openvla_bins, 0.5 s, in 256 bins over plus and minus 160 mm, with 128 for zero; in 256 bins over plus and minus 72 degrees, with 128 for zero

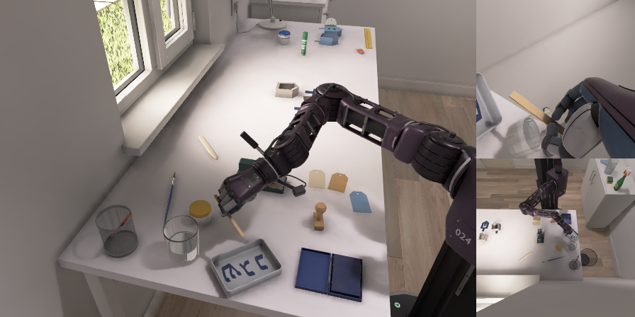R -27 124 851, -54 70 47, -59 9 -80, 1, tips 15 29 91, 16 47 92, 6 37 58, -8 34 51, -18 33 46. Camera 737, -1 -80 -60

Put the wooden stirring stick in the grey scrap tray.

143 156 122 142 119 97 0 128 129 128 128 127 127 128 128 126 128 129 126 128 129 126
